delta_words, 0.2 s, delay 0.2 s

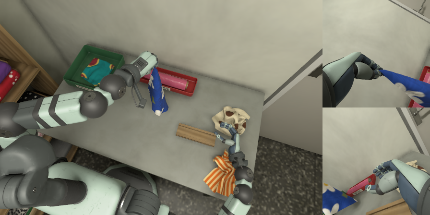R 247 790 254, -77 1 64, 64 1 77, 39, tips 12 14 105, 18 66 105, 3 66 106, -10 65 102. L -29 542 405, 21 82 53, -61 53 -59, 0, tips 10 -35 105, 17 -42 105, 3 -41 105, -11 -39 102. Base. Camera 957, -1 91 41, 100 1 0

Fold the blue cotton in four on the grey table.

R right 0 close 1t500501500i500500500m500500500r500500500 L left 7 up 2 away 16 tipaway 9 ccw 1 tipleft 7t505480492i499513494m501505498r500500500 B500500500
